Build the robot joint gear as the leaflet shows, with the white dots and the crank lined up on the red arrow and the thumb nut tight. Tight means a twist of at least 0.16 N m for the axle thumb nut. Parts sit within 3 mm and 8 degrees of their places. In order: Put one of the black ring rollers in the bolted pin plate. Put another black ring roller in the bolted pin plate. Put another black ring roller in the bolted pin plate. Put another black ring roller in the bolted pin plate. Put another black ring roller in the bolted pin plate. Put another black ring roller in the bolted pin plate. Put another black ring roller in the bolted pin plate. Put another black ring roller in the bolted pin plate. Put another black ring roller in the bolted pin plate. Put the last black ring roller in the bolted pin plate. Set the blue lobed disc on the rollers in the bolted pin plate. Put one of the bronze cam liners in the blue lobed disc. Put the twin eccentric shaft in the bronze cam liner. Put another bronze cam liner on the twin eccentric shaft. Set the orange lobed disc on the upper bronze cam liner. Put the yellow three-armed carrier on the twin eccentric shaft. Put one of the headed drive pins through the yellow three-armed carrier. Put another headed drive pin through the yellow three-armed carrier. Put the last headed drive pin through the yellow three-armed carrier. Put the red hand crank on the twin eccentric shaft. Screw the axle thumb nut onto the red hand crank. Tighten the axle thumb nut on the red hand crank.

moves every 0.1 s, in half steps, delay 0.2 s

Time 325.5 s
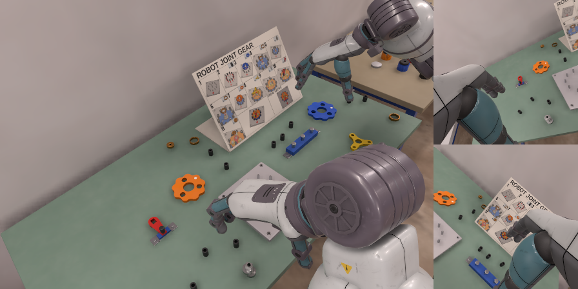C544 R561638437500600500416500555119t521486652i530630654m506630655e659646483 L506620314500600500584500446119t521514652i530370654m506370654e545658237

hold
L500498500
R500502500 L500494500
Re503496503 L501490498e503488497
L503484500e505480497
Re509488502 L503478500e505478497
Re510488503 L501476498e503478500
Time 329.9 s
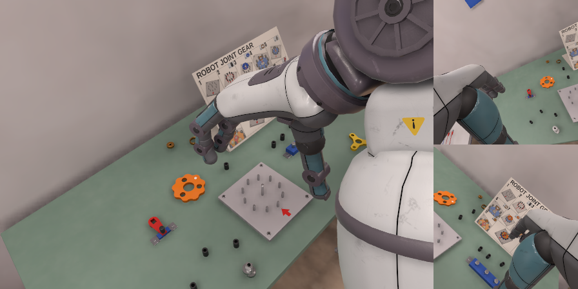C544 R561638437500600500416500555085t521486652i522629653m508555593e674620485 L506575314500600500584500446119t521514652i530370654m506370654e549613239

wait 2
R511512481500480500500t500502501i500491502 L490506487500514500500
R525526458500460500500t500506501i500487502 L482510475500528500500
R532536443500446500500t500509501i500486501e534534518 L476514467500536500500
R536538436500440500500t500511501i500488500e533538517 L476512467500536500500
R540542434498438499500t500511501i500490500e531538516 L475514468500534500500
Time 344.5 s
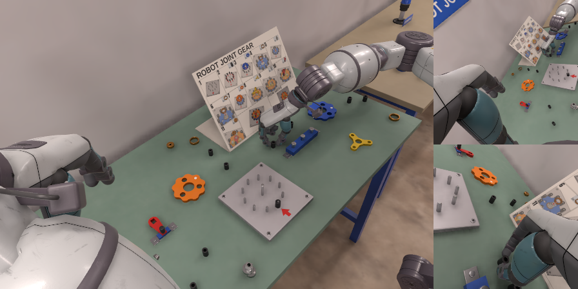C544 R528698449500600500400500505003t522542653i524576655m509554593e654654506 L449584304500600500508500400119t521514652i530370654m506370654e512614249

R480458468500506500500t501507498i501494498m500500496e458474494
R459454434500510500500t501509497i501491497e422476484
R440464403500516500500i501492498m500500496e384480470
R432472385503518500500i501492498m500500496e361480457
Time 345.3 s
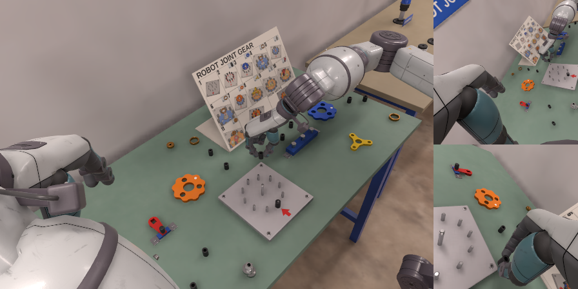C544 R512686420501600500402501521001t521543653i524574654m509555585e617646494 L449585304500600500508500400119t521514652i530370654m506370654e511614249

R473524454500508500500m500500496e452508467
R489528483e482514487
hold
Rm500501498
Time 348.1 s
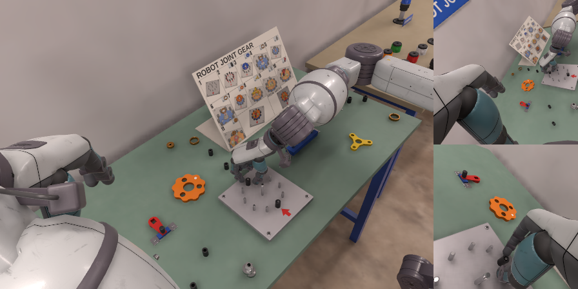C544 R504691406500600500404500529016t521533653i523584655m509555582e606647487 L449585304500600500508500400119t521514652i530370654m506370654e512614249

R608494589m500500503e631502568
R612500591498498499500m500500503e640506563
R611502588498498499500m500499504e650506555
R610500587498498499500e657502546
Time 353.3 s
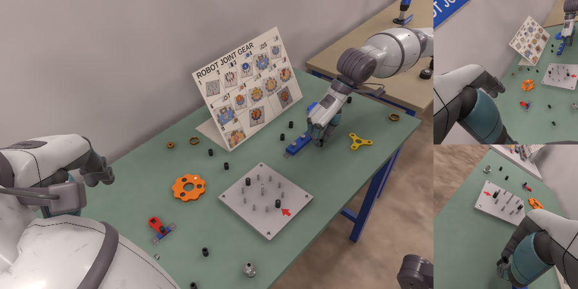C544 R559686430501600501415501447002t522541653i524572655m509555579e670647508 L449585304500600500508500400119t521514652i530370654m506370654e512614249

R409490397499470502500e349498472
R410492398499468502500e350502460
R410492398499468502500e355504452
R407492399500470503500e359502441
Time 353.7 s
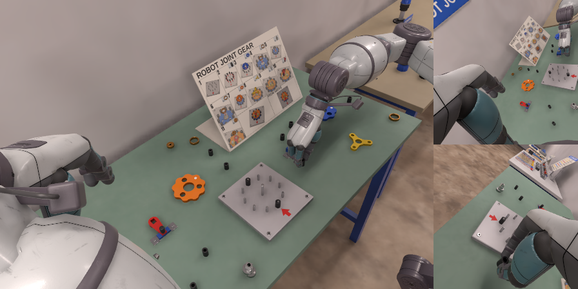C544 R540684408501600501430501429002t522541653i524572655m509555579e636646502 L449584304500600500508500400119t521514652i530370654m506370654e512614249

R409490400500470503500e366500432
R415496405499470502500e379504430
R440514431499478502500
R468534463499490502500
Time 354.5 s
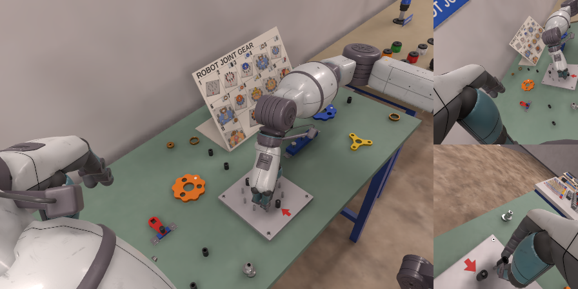C544 R515687379501600500454501411002t522541653i524572655m509555579e602650484 L449585304500600500508500400119t521514652i530370654m506370654e512614249

R498502499
R498504499
R498510499
R500518500
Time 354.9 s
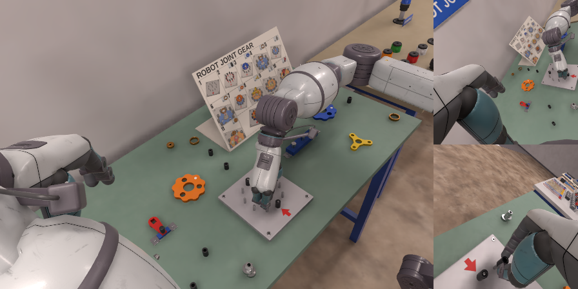C544 R515687379500600500454500411002t522541653i524572655m509555579e602650484 L449585304500600500508500400119t521514652i530370654m506370654e512614249

R500532500
R500542500
R500530500
hold
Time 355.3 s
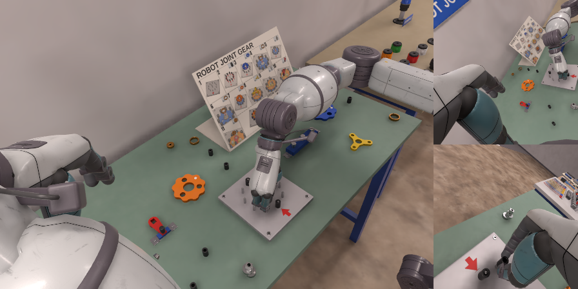C544 R515692379500600500454500411002t522541653i524572655m509555579e602654484 L449584304500600500508500400119t521514652i530370654m506370654e512614249

hold
hold
R500502500500498500500t502506499i501494498
Rt500502500i500498500
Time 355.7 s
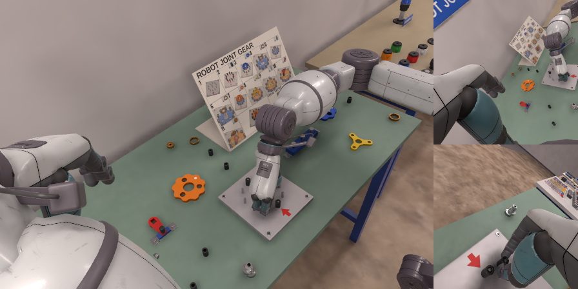C544 R515694379500600500454500411002t521541653i524572655m509555579e602654484 L449584304500600500508500400119t521514652i530370654m506370654e512614249

Rt500499500i500501500
hold
Ri500501500
R500502500t500499500i500501500
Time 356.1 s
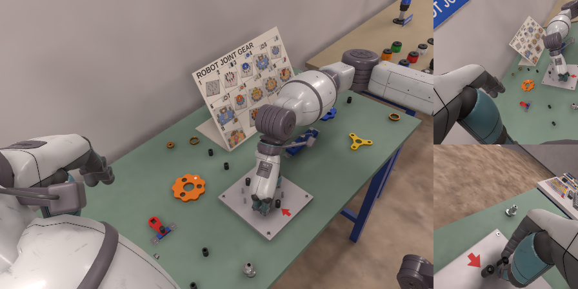C544 R515694379500600500455500411004t521539653i524572655m509555579e602655484 L449584304500600500508500400119t521514652i530370654m506370654e512614249

Rt500497500i499503500
R500496500t500492500i498510499m500499503
R502472501t500490500i498512500m500500505e502476501
R508446509500502500500t500493500m500497507
R530444539500506500500t500498500m500499508
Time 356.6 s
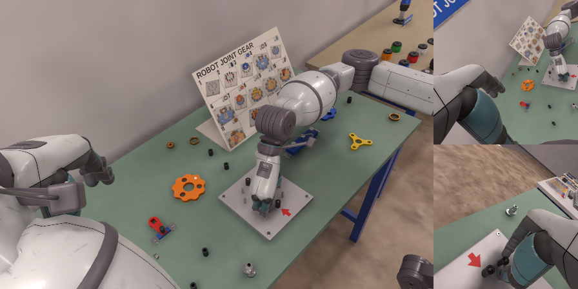C544 R515694379500600500455500411013t521534653i523579655m509555580e602653484 L449585304500600500508500400119t521514652i530370654m506370654e512614249

R555462572500508500500i500501500m500500506
R571482596500510500500m499501505e600494561
R577496604500510500500e615498562
R582502605498510499500m500500503e624502557
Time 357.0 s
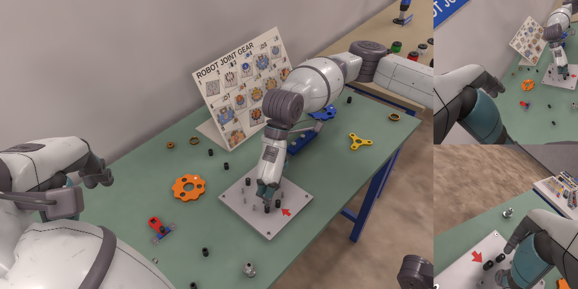C544 R522684389499600500451500413020t521530653i522586655m509554589e616649493 L449585303500600500508500400119t521514652i530370654m506370654e512614249

R582504605500510497500e628506550
R582502605500512497500m500501502e628504540
R582504605500512497500e632504533
R580504607500510497500e631500524
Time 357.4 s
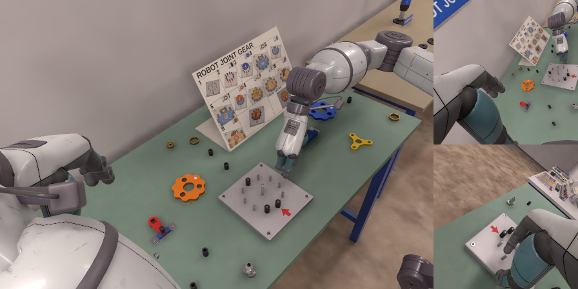C544 R539685412499600500444500417019t521530653i523586655m509554592e643650504 L449584304500600500508500400119t521514652i530370654m506370654e512614249

R580504607500510497500e635500517
R582504605500510497500e636500510
R580502607501512498500e631496500
R580504607501510498500e629494493
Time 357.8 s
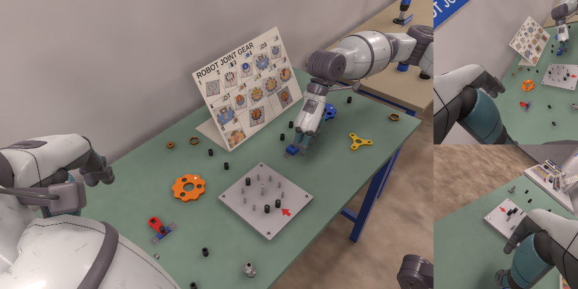C544 R556685434500600500438499422020t521530653i523586655m508554593e672650508 L449584304500600500508500400119t521514652i530370654m506370654e512614249

R579504605498510499500e624492486
R579504605498512499500e616492480
R580502607501512498500e610490475
R580502607501510498500e600488471
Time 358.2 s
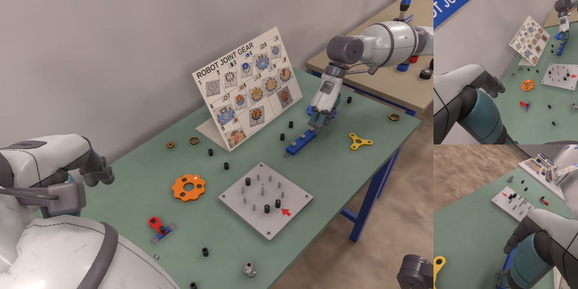C544 R573686456499600499432499427020t521530653i523586655m508554593e699649505 L449585304500600500508500400119t521514652i530370654m506370654e512614249

R580504607500510497500e597488469
R580504607500512497500
R579504605501512498500
R578504603501510498500
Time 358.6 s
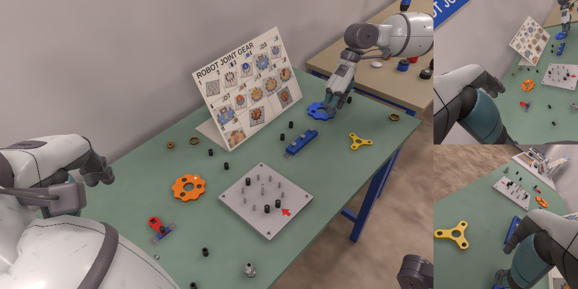C544 R590686479500600499426499433020t521530653i523586655m508554593e720646499 L449584304500600500508500400119t521514652i530370654m506370654e512614249

R575506597501510498500
R556520576501508498500
R534534547
R515528520501502498500
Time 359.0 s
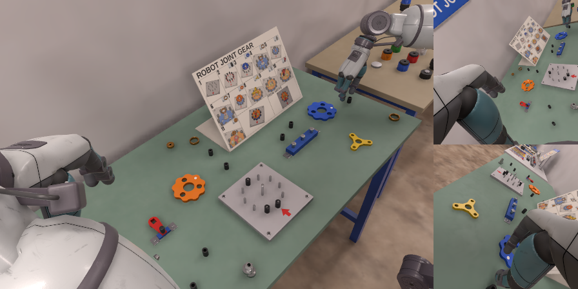C544 R606687500499600499421499439020t521530653i523586655m508554593e733644492 L449584304500600500508500400119t521514652i530370654m506370654e512614249

hold
hold
hold
R498512499t500501500i500498500
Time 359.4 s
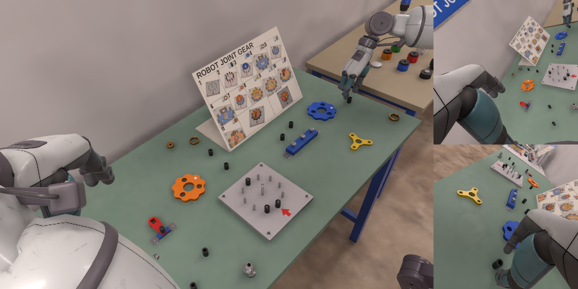C544 R609692504500600499420500440020t521530653i523586655m508554593e735643492 L449585304500600500508500400119t521514652i530370654m506370654e512614249

R497524497t500504500i500494500
R497530497
R498526499t500504500i501494500
R501516498t500503500i501494500
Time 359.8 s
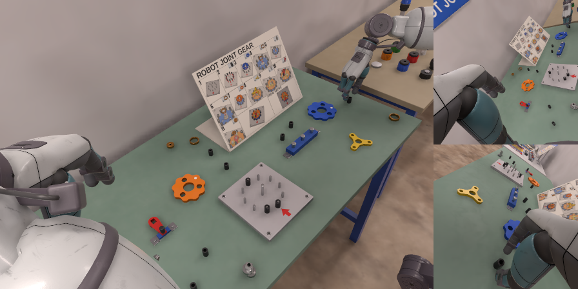C544 R609695504500600500420500440016t521532653i523582655m508554593e734644492 L449584304500600500508500400119t521514652i530370654m506370654e512614249

Rt500503500i501494500
Rt500503500i500494500
R500500500t500504500i500494500
Rt500504500i501494500
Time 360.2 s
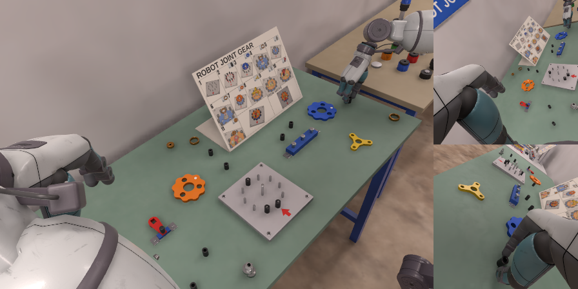C544 R609698504500600500420500440009t521536653i524575655m508555593e735644492 L449584304500600500508500400119t521514652i530370654m506370654e512614249

R498496499t500504500i501494500
R486478488500498500500t500501500i500497499
R469460471500496500500t501505498i501494497m500500497
R440464444500490500500t501509497i501491496m500499496
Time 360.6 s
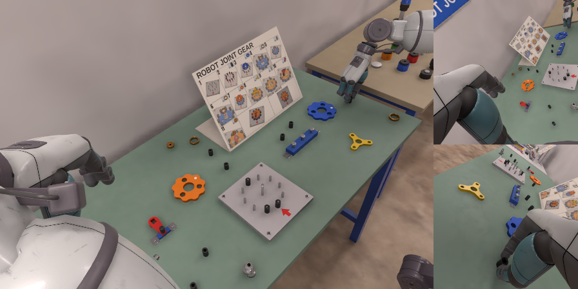C544 R608697503500600500420500440004t521538653i524571656m508555593e734644492 L449584304500600500508500400119t521514652i530370654m506370654e512614249

R415476418500484500500
R400486405501480498500t501509498m500500496e405520545
R398486404500480500500m500500496e393510543
R398484404500482500500m500500496e384510538
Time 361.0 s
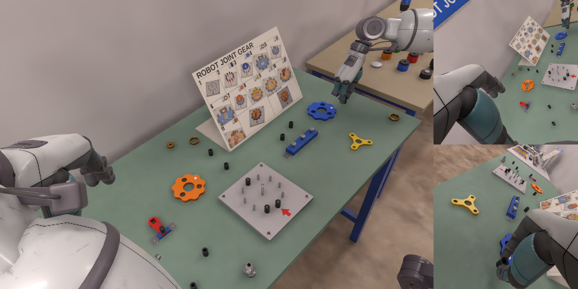C544 R595690490500600500426500433003t521539653i524570655m508554589e719648499 L449584304500600500508500400119t521514652i530370654m506370654e512614249

R399484402499482502500m500500496e381514533
R399486402499482502500e373512527
R401488404500482500500m500500496e365510520
R398484404502482501500e363506513
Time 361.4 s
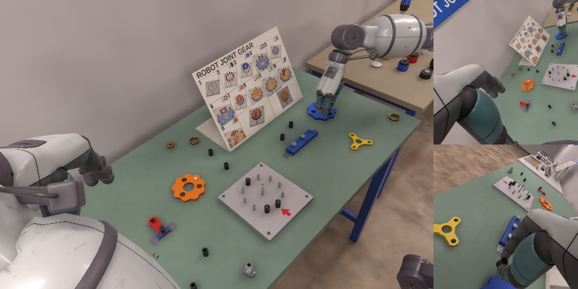C544 R573687469501600500436500423003t521539653i524570655m509554584e693650506 L449584304500600500508500400119t521514652i530370654m506370654e512614249

R400486405500482503500m500500497e361504504
R400484405499482502500m500501498e360500495
R401484404499480502500e360498487
R401486404500482503500e356496476
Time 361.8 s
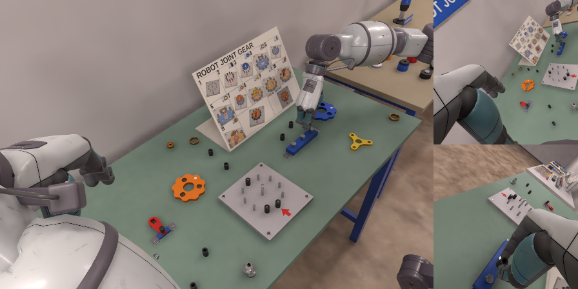C544 R552684449501600500446501416003t521539653i524570655m509554580e663650507 L449584304500600500508500400119t521514652i530370654m506370654e512614249

R398486404500482503500e358496467
R398484404499482502500e359492457
R401488406499482502500e365492449
R409498413500482503500e380496446
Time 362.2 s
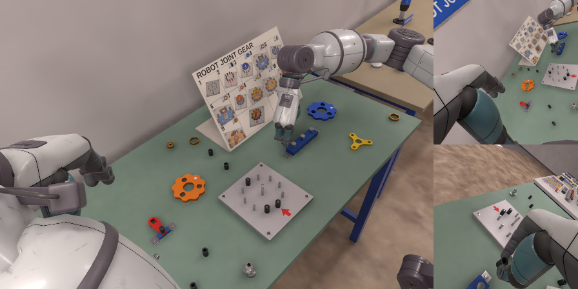C544 R531681428501600500459500409003t521539653i524570655m509555580e632649501 L449584304500600500508500400119t521514652i530370654m506370654e512614249

R421512423500484503500e398504448
R449532452
R477546481
R494534500500500503500
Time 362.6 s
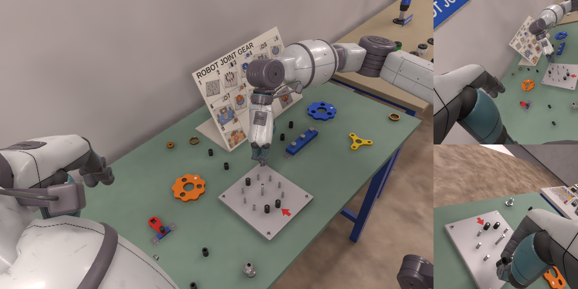C544 R513682410501600500471500404003t521539653i524570655m509555580e611650490 L449585304500600500508500400119t521514652i530370654m506370654e512614249

hold
hold
Rt502509498m500501499
hold
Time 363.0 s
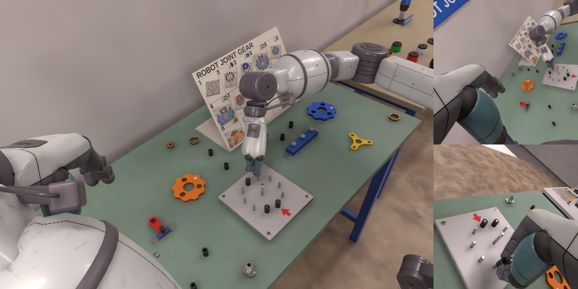C544 R511687409500600500471500404003t521539653i524570655m509555580e611652490 L449584304500600500508500400119t521514652i530370654m506370654e512614249

R500502497
R501502496
R501508496
R498516499
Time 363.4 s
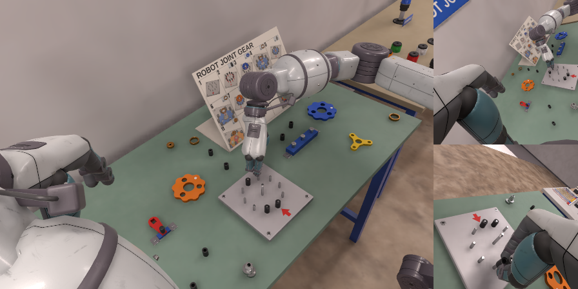C544 R511687409500600500471500404004t521539653i524570655m509556579e611652490 L449584304500600500508500400119t521514652i530370654m506370654e512614249

R498532499
R500540500e504516501
R502530501
hold
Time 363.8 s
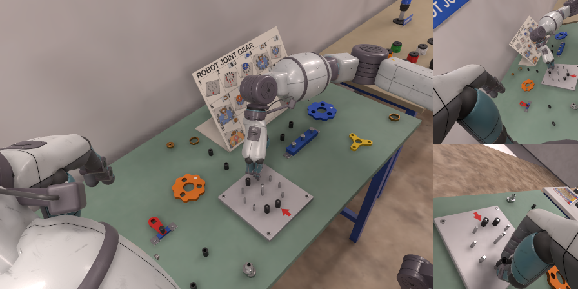C544 R511692408500600500471500404004t521539653i524570655m509556579e611655490 L449584304500600500508500400119t521514652i530370654m506370654e512614249

hold
R500500500
Rt502507498i501494498
Rt500502500i500498500
